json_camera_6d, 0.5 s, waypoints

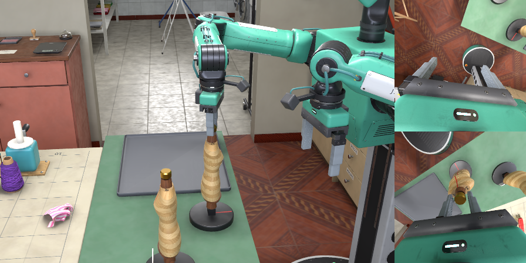R 42 -9 1344, 1 90 44, -24 43 -87, 35. L 260 52 1003, 1 90 44, -26 -42 87, 110. Base. Camera 1714, -1 -90 -44
{"right": {"position": [0.042, -0.009, 1.344], "rotation": [0.971, 0.099, -0.216, -0.237, 0.432, -0.870], "gripper": 0.035}, "left": {"position": [0.260, 0.052, 1.003], "rotation": [-0.966, 0.123, -0.229, -0.260, -0.422, 0.869], "gripper": 0.110}, "base": [0.000, 0.000, 0.000]}

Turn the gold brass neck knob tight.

{"right": {"position": [0.042, -0.010, 1.344], "rotation": [0.648, -0.337, 0.683, 0.762, 0.277, -0.585], "gripper": 0.035}, "left": {"position": [0.260, 0.052, 1.003], "rotation": [-0.966, 0.122, -0.229, -0.259, -0.423, 0.868], "gripper": 0.110}, "base": [0.000, 0.000, 0.000]}
